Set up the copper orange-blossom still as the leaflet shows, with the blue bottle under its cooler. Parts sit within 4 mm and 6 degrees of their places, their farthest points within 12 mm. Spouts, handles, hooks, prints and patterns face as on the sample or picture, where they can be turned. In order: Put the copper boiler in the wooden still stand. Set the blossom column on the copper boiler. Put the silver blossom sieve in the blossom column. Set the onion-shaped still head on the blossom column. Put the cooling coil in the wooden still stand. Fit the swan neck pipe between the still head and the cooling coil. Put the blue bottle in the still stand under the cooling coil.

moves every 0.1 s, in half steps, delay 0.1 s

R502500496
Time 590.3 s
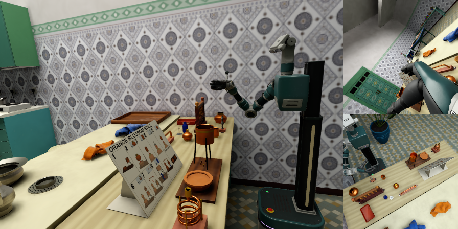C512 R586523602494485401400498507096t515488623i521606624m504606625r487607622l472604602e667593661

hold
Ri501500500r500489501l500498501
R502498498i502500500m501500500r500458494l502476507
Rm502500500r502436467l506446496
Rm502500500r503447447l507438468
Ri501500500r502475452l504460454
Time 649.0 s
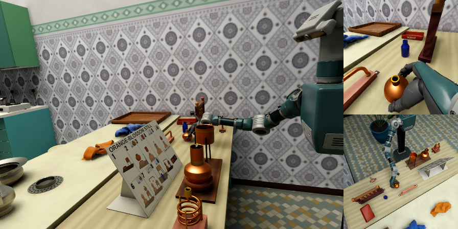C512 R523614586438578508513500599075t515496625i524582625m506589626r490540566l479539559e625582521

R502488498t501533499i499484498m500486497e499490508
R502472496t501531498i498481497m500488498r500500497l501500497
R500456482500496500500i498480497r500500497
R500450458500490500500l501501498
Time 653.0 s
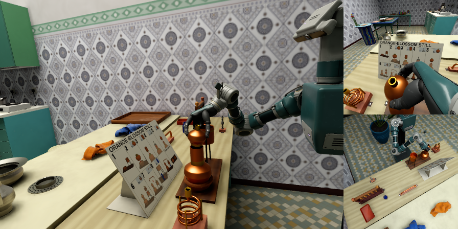C512 R520561438474578443410501543064t515503625i524581625m506582625r490543556l478541551e593577506

R497506508483502490500
R497512508481500490500
R499516506485500492500
R500518502491502495500
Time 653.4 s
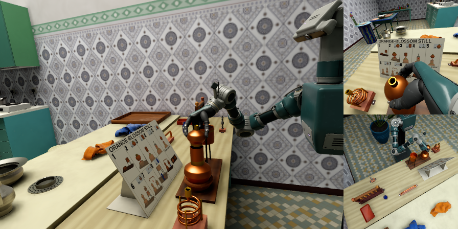C512 R519562440477573436410510543064t515503625i524581626m506582625r490543556l478541551e595579506

R502518498
R502516498500500500500
R500514498
hold
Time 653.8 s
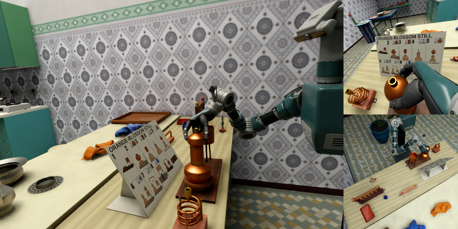C512 R519566440479571433411514543064t515503625i524581625m506582625r490543556l478541551e598582506

hold
R502500498
hold
Rt501521500i497485498m501493499
Rt500507501i499495500m500498500
R502498498t500499500i500501500m500501500
Rt500499500
R502496498t500499500i500502500m500502500
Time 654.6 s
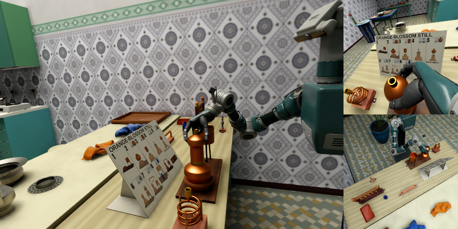C512 R519567440479571433411514543067t515501625i524582626m506583625r490543556l478541551e598582506

R502488502t500498500i500502500m500503500
R502474504t500494500i500507500m500508500r500499501l500499501
R499456494502500500500t500490499i500516500m500518500r500499502l501497503
R496438480504500500500t500491498i499515500m500515500r500499505l500499504
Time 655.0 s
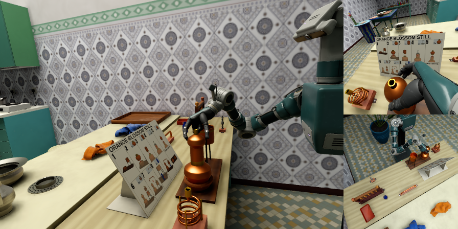C512 R519562441479572434411513543082t515494625i525590626m506591626r490542557l478540552e596579506

R494420462508498499500t500496499m500509500r500499504l500499504
R493408452510498499500r500499506l500501504
R490406443510500499500t500502501r500499505l501499504
R489416435512500499500t500503501r500499505l501500504e432402467
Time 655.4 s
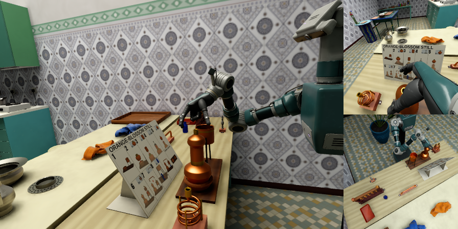C512 R517546434480575437410512543095t515490624i524600626m506601626r490541562l478540556e584569502

R488446423516498498500r500500502l501499502e447390477
R487476413518498498500r500500502l500500501e459390478
R483506401518498498500e467398471
R481524393518498498500e467400457
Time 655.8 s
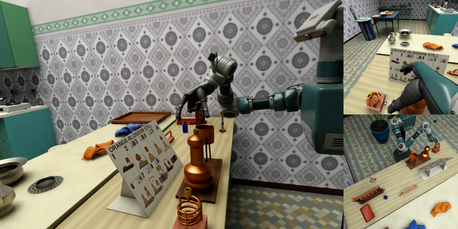C512 R514537417482582446410508543092t515493625i524600626m506601626r490540566l479539559e572547495

R481534393520500498500e467422435
R481536395520500498500e467448417
R483538397520498500500e473446412
R486542407518498500500e484436421
